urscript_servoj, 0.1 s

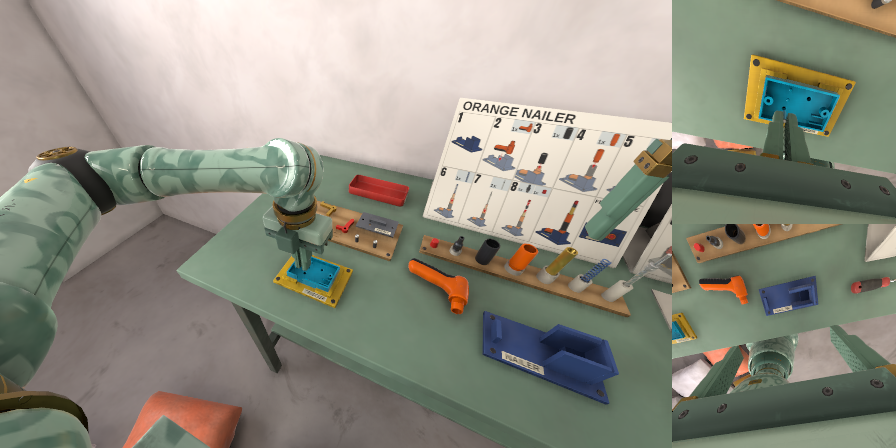R joints 131 43 -87 104 -115 134 -165, 469 -200 279, -1 -1 -100, 0 -100 1, 110. L joints 95 52 -83 121 122 -113 106, 452 215 58, -1 1 -100, 0 -100 -1, 4. Torso joints 211. Base. Head 24 43. Camera 200 33 449, 67 29 -69, 40 -92 0
servoj([2.2802, 0.7566, -1.5176, 1.8142, -2.0084, 2.3411, -2.8841]) # right
rq_move(0) # right
servoj([1.6568, 0.9118, -1.4543, 2.1106, 2.1368, -1.9802, 1.8441]) # left
rq_move(245) # left
set_torso([0.211])
set_base([0.000, 0.000, 0.0000])
set_head([0.4117, 0.7557])

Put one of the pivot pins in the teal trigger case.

servoj([1.6445, 0.9110, -1.4547, 2.1083, 2.1200, -1.9718, 1.8377]) # left
rq_move(255) # left
set_base([0.000, 0.000, -0.0002])
